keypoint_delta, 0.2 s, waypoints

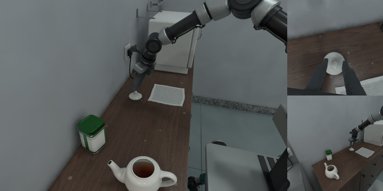R -24 492 822, -29 94 20, 58 0 82, 37. Camera 562, 2 55 83, 100 -3 0

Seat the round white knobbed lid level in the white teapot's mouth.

R497526503501500501495500495
